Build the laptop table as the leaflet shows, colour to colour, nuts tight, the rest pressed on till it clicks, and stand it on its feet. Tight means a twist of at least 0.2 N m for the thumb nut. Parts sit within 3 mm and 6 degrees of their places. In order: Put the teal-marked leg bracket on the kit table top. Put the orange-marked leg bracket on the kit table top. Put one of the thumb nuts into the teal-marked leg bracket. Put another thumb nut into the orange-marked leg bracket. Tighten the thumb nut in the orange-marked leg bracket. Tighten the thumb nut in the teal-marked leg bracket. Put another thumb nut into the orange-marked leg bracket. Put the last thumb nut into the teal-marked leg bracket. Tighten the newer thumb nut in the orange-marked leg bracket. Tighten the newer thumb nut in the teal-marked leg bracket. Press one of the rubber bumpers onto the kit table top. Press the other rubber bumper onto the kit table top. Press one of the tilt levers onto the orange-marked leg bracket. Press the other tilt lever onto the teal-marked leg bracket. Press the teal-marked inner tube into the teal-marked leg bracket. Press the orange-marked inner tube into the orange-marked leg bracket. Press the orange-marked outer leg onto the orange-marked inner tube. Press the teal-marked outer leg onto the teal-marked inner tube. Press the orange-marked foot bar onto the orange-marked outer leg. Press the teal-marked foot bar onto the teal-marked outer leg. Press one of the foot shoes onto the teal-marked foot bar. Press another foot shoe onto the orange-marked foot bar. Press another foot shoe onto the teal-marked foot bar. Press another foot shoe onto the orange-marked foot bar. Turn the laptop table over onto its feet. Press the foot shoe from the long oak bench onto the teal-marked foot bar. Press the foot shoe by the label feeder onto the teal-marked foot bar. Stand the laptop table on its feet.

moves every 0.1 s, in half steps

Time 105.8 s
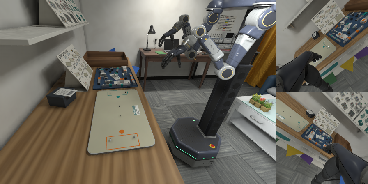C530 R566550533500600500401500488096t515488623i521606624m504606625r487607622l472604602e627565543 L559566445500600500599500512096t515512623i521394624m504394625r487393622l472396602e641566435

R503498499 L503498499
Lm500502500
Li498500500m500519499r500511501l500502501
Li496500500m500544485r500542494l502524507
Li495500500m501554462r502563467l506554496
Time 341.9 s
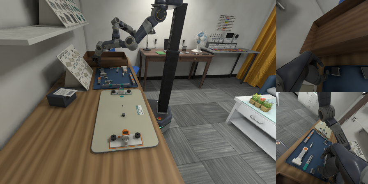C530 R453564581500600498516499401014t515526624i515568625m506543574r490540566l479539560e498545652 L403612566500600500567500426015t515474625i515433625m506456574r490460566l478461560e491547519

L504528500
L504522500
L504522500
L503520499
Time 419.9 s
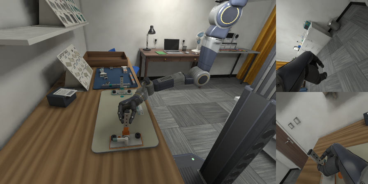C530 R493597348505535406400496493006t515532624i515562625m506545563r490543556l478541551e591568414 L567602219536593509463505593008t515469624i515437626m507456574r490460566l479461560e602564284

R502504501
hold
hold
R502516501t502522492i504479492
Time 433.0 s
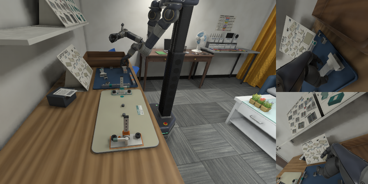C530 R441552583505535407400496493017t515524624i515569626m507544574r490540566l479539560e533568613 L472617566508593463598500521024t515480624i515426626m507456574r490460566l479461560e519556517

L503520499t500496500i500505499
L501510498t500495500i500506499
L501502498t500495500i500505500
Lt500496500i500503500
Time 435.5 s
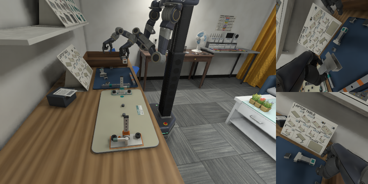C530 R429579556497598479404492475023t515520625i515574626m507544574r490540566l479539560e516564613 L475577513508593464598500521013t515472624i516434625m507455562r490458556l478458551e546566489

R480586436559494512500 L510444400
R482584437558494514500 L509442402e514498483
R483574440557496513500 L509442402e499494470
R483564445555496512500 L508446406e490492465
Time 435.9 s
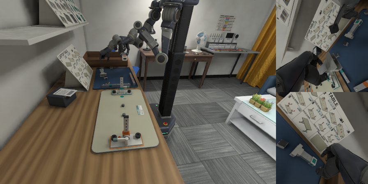C530 R424597544488596524406496467023t515520625i515574626m507544574r490540566l479539560e503557603 L477564491508593464598500521013t515472624i516434625m507455562r490457556l478458551e550566486

R485550453549496511500 L506466444e491494475
R487540461543496510500 L504488484e495496488
R492542477528498507500 Le497500496
R498544492511498504500
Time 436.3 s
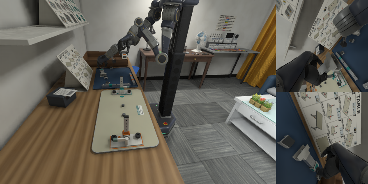C530 R421607536480583552407500464023t515520625i515574626m507544574r490540566l479539560e494548586 L478560483508593464598500521013t515472624i516434625m507455562r490457556l478458551e549565483

R502528501
R503508502500500500500
hold
hold
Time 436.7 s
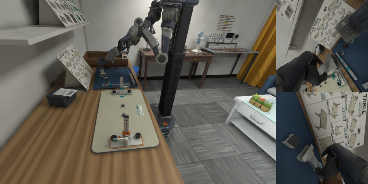C530 R421610535479582554407500464023t515520625i515574626m507544574r490540566l479539560e495547583 L478560484508593463598500521013t515472624i516434625m507455562r490457556l478458551e549565483

Lt503483495
hold
hold
hold
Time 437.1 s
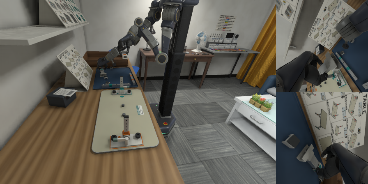C530 R421611535480582554407500464023t515520625i515574626m507544574r490540566l479539560e495547583 L478560484508593463598500521013t516472624i516434625m507455562r490457556l478458551e549565483

R503498504 L503498504
R502498505
L503498504
hold
hold
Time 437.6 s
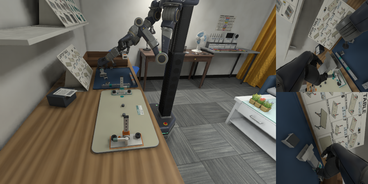C530 R421611536480582554407501464023t515520625i515574626m507544574r490540566l479539560e495548584 L478560484508593463598500521013t516472624i516434625m507455562r490457556l478458551e549565483

hold
R502512501
R502526501
R501530503
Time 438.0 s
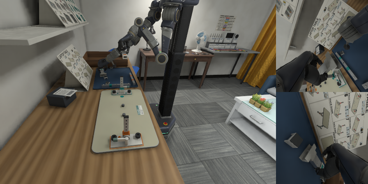C530 R420614536480582554407501464023t515520625i515574626m507544574r490540566l479539560e495547582 L478560484508593463598500521013t516472624i516434625m507455562r490457556l478458551e549565483

R501528503
R503524502499500502500
R503518502t500505500i500495500
R501510503t500506500i500494500
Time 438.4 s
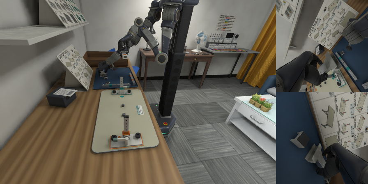C530 R421620536479582554407500464020t515523625i515571626m507544574r490540566l479539560e496546579 L478560484508593463598500521013t516472624i516434625m507455562r490457556l478458551e549565483

R501502503t500506500i500494500
Rt500505500i500494500
Rt500505500i500494500
Rt500503499i500496499
Rt501510497i501489497m500500498r500500498l500501498
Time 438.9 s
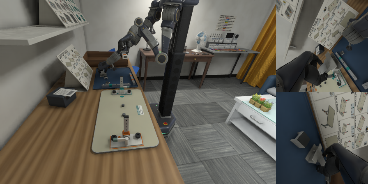C530 R420620536479582553407500464014t515527625i515567626m507544574r490540566l479539560e496546579 L478560484508593463598500521013t516472624i516434625m507455562r490457556l478458551e549565483

Rt502517495i503483494m500500497r500500497l501500497
R502492501t502519494i503481494m500500497r500500497l501501497 L502498501503500502500
R502466501t502520494i503481494m500500497r500500497l501501497 L498494499519500503500
R503440504498500499500m500500497r500500497 L496490495536502506500
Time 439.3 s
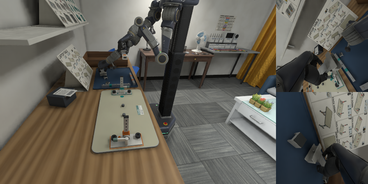C530 R420615536479582553407500464012t515528624i516566625m507544570r490540562l479540556e496547581 L477559484506596473598499521013t516472624i516434625m507455562r490457556l478458551e549565483

R503438511492502498500m500500497r500500497l500500498 L488488493542502507500
R506446522484502496500m500500497r500500497l500500498 L482488492542500507500
R507454536471504491500e511530575 L474490493544500508500
R510458549458506488500m500500497r500501497l500501498e525536583 L468492491545502509500
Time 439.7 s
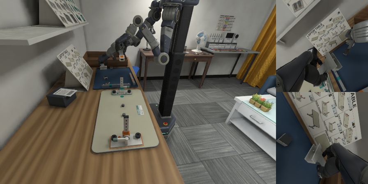C530 R422605540483589542406499466012t515528624i516566625m507544567r490540559l479540554e497553595 L473558483501600502598498520013t516472624i516434625m507455562r490457556l478458551e548564480

R513446560452506487500 L459494491549502511500
R514428565448506487500m500500497l500501498 L454496488551502510500
R514414570443506487500 L452500487551502510500
R515410572442508484500m500501498r499501499l500501499 L452504487551502510500
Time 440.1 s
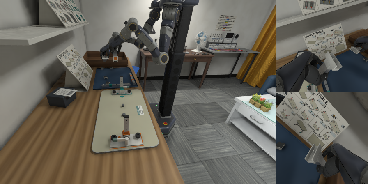C530 R425588554495600498404495472012t515528624i516566625m507544563r490541557l478541551e509561610 L460557481494589544599498517013t516472624i516434625m507455562r490457556l478458551e546563477

R515410572442508484500 L453508490551502510500
R515412572442506484500 L457510490548500508500
R515418572442506484500 L476506494529500505500
R516428571442506484500
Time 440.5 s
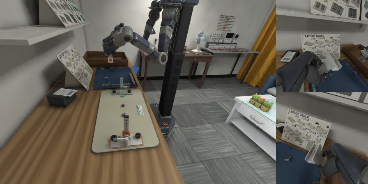C530 R428571567504592461402495479013t515528624i516566625m507545563r490542556l478542551e516564616 L453558480491573568599498516013t516472624i516434625m507455562r490457556l478458551e544562476

R519444570442506484500 L503498504
R517460564444506485500
R511480538466504491500
R503494511489500496500
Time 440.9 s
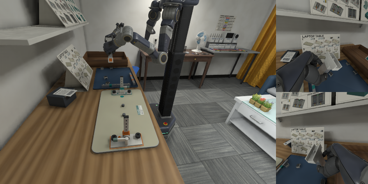C530 R431562579510571430401498484013t515528624i516566625m507545563r490542556l478542551e520565618 L453558480490573567599499516013t516472624i516434625m507455562r490457556l478458551e544562476

hold
hold
hold
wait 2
R503498499
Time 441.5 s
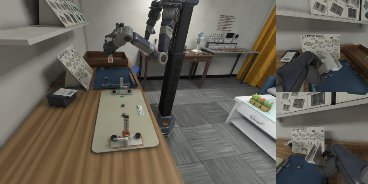C530 R431562578510570430401498484013t515528624i516566625m507545563r490542556l478542551e520565618 L453558480490573567599499516013t516472624i516434625m507455562r490457556l478458551e544562476

L503498499
hold
hold
Lt501483495
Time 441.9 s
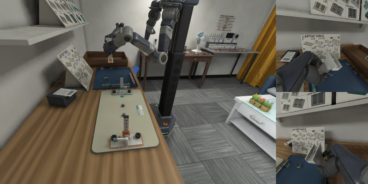C530 R431562578510571430401498484013t515528624i516566625m507545563r490542556l478542551e520565618 L453558480490573567599499516013t516472624i516434625m507455562r490457556l478458551e544562476

B500502500
B499506500
B498513500
B497520501
